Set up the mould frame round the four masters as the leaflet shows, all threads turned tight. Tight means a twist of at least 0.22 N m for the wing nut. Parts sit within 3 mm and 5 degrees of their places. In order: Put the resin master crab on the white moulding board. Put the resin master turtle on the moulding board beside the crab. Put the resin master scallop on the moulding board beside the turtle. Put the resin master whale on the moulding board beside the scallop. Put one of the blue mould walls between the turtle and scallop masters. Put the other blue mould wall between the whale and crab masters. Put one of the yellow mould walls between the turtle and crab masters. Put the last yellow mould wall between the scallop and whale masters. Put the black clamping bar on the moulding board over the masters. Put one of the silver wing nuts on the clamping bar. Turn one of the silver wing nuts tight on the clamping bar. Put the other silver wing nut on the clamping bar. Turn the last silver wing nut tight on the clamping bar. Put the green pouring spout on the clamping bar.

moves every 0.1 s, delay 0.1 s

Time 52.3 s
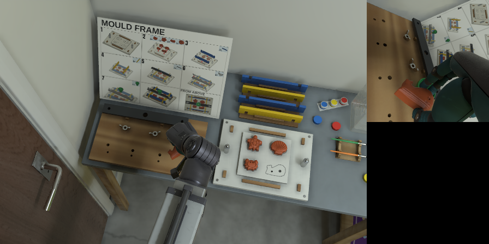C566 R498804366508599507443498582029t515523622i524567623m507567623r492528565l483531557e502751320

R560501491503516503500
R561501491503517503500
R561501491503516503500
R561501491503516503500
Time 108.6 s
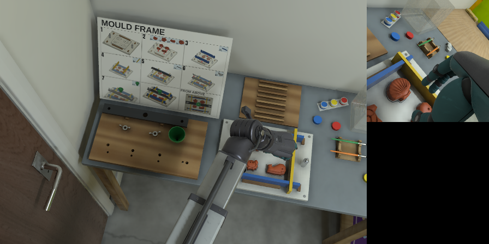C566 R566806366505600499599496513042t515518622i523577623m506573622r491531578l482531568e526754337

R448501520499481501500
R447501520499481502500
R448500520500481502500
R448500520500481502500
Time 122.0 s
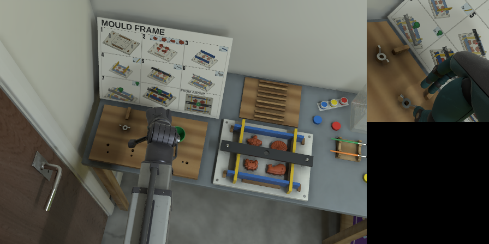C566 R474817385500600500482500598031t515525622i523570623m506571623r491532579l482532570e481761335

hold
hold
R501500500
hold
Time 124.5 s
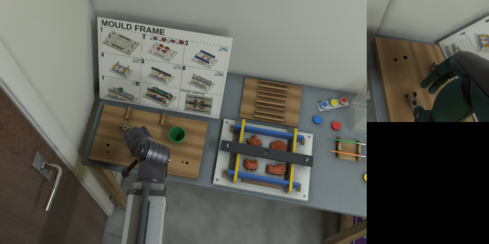C566 R459817368500600500445500584031t515525622i523570623m506571623r491532579l482532570e477761322

R501505500t500503500i500497500m500497500
R501510500t500505500i500496500m500495500
R501514501i500496500m500495500
R501516501500500499500t500504500i500496500m500495500
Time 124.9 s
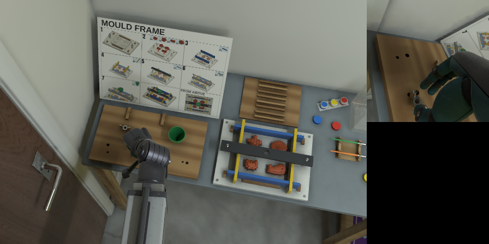C566 R459820368500600500445500584024t515528622i523567623m506567623r491532579l482532570e477763322

R501514501t500504500i500496500m500495500
R501509501t500504500i500495500m500495500
R501505500t500504500i500495499m500495500
Rt500504500i500495499m500495500
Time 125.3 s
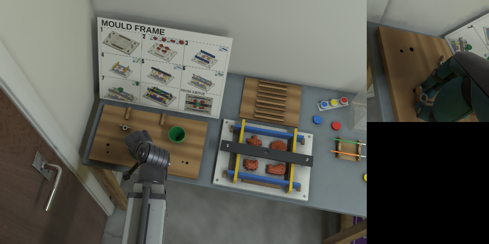C566 R459825368501600500446500584014t515533622i523562623m506561623r491532579l482532570e476767323

Rt500504500m500495500
Rt500499500i500503501m500495500
Rt500506498i500501500m500497498r500499498
Rt501513495i499497499m500495497r500499496l501499497
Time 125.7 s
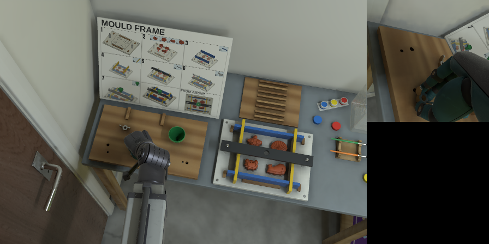C566 R459825368501600500446500584011t515533622i524561623m506557624r491532579l482532570e476767323

Rt502519492i499492498m500493495l501499496
R501499501t502517493r500499496l502499496
R501495501t501516494m499491496r500499496l502500496
R502487500t501512496m499492497r500499496l501500496
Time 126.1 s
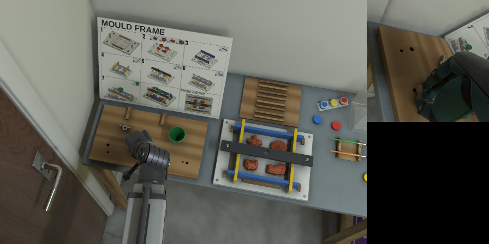C566 R459825368501600500445500584008t516536621i524561622m507558622r491531575l483531566e477767323

R504479500499499501500t500509497i499495499m499493498r500499496l501499496
R512471501500496501500r500499496l500499496
R522467502500493500500t500511496r500499496l500500496
R536468502500490500500t501513495i499494498m500493496r500499496
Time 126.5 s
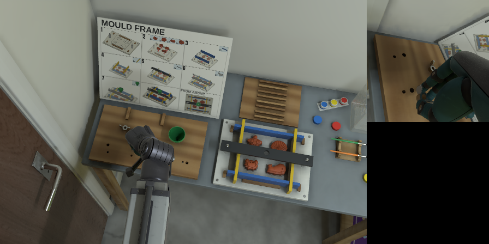C566 R463814368500600500442500581008t516536621i524560622m506557623r492529571l484530560e479760323

R545474503499487500500t501515494i498493498m500492496r500499496
R553483503499485500500r500500496l500501498
R557491504500483500500r500500496
R558497504500482500500
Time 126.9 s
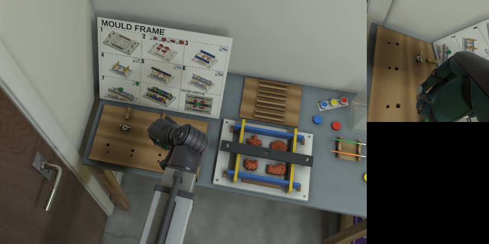C566 R483804369500600500427500568008t516536621i523561622m506557622r492529566l483531557e497751328

R559500504499482500500i499492498r500500497
R561501503499482499500
R560501503499483499500
R558502503499483500500
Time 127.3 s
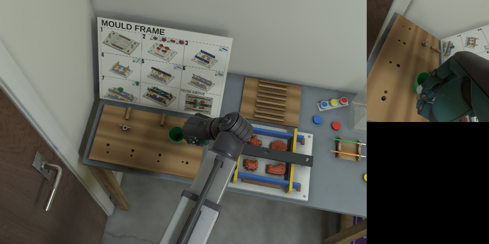C566 R509804370500600500411500546008t516536621i523560622m506557622r492529564l483532556e522751337

R555504503499483500500
R544509503500487499500
R532513502500491499500
R516513501499495499500
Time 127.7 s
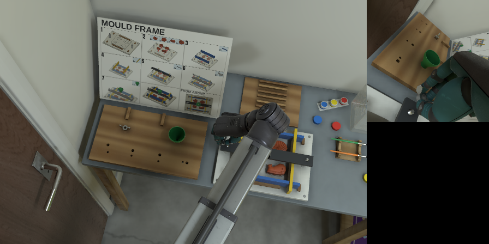C566 R530806371500600501403500525008t516536621i523560622m506557622r492529564l483532556e543753346

R506510501
R501505501
hold
hold
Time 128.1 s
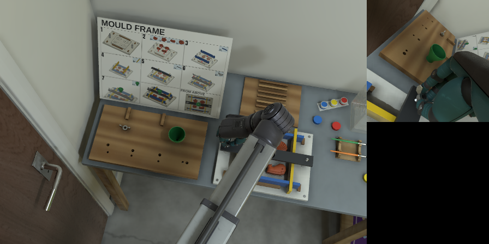C566 R533810371501600500403501522008t516536621i523560622m506557622r492529564l483532556e547756348

hold
hold
R500500501t500514494
hold
R500500501
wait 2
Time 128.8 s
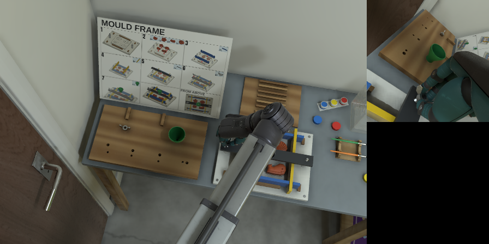C566 R532810372501600500403501523008t515536621i523560622m506557623r492529564l483532556e547756348

R500501500501500505500t499509498i499495499m500494498
R501503499501500508500
R501504499500500506500t499509497
R500503500i500496499
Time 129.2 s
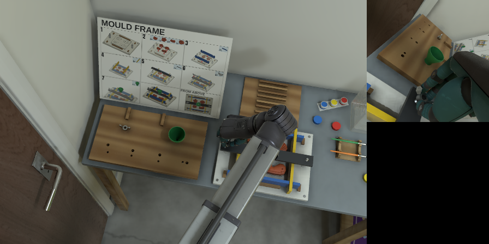C566 R532810371494600501403494522008t515535622i523560622m506557623r492529564l483532556e550758348

R500503501
R501503501500503500500
R500503500500520500500
R500502500500538500500t501512496i499496499m499493497
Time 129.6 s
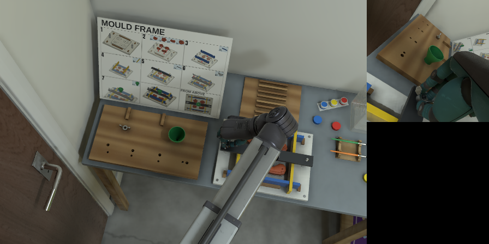C566 R532812371493600501404493528008t514535622i524560622m507557623r492529564l483532556e551760348

R499502499500545500500t502514495i498495499m499492496
R499502498500547500500t504516494i498494498m499491495
R499501498500548500500t506515494
R499501499500548500500
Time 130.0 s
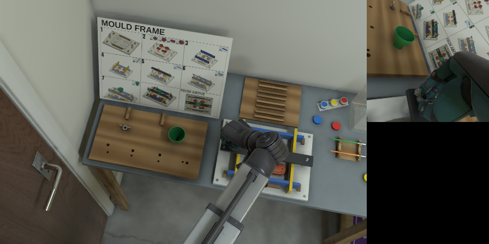C566 R532812371495600504444493582007t512536621i523560622m506557623r492529564l483532556e542759330

R498502499500547500500t506514495i499493498
R497501499500547499500
R497501500500545499500
R497502500500542499500
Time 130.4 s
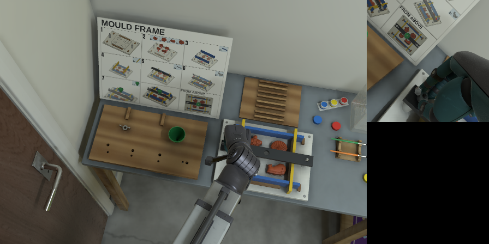C566 R532812371499600506512494599007t513537621i524560622m506557622r492529564l483532556e524759319

R496502500500541499500
R496502501500542499500
R497502502500543500500
R497502502500545499500t506512496i498490498
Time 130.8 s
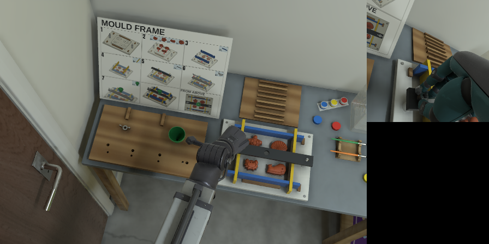C566 R532812370502600506568494573007t513538621i524561622m506557622r492529564l483532556e508759321

R498501502500538499500
R499501502500520499500
R499501502499506499500
hold
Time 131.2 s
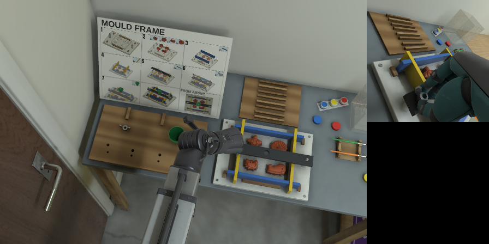C566 R532812370506600505592493538007t514537621i524560622m506557622r492529564l483532556e499759330

hold
R499502502t503507498i499495499m500495498r500500499
Rt500501500i500499500m500499500r500500499
Rt500499500i500501500m500501500r499500500
R499501502r499500500
R501500502t501499499i500501500m500501499r500500499
R502499503t501499500i500501500m500501500r500500499
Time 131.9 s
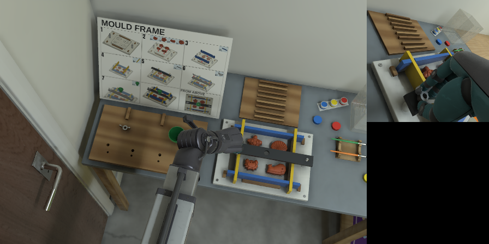C566 R532812371506600504592493538010t513535621i524562623m506558623r491529565l483532556e498759331

R504498504t501496500i500505500m500506500r501500500l500500501
R506497504t502491500i500508500m500511500r500500503l500499505
R507497503t503488500i500510500m500513500r500502509l500500509
R506498503500500501500t504486499i500510500m501512500l500500510
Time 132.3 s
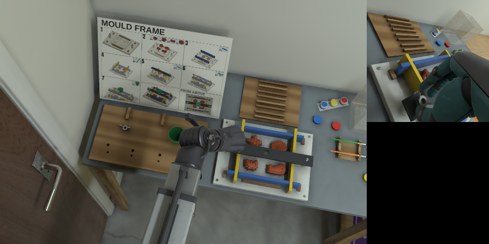C566 R533811372506600504592493538026t513527622i524568623m506566622r492528567l483531559e500758332

R506499503498500503500t503484499i500511500m501511500r500501506l500500505
R505500503496500505500t500492500r500501503l500500502
R503500502497500504500t499498501i500504500r500501503l500501502
Rt499503501l500501505
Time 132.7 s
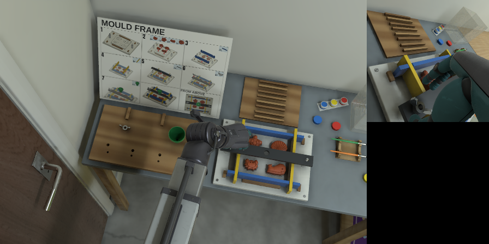C566 R535810373501600501592499538052t516512621i524580623m507579623r492530575l483531566e503757335

Rr499501502
hold
R500500502500499500500l500501502
R500500509500496500500
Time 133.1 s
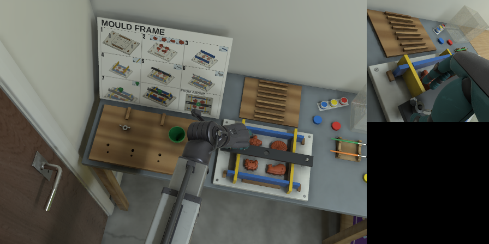C566 R535810373500600500592500538050t515515622i524580623m507580622r491532578l482532570e504756335

R501500515500493500500
R504501517500492500500
R509500516500491500500
R512500512500491500500
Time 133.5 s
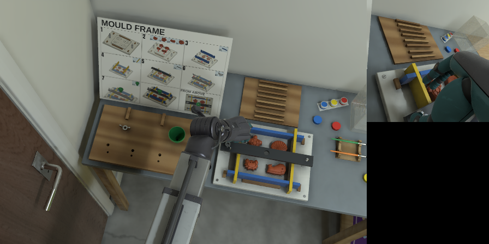C566 R536810379500600500588500548052t515513622i524580623m507580622r491532579l482532570e506756338

R514500507500491500500
R515500502500491501500t500504499
R514500497501491500500
R510500492501491500500t498504499
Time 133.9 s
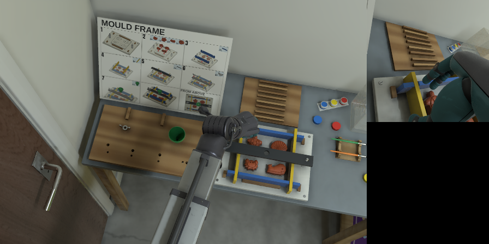C566 R542810381500600500580500560052t517513622i524580623m507580622r491532579l482532570e513756339

R505500488500492500500t497503500
R500501486500492500500
R495501486500491500500t496501500
R489501488500490500500t495499500
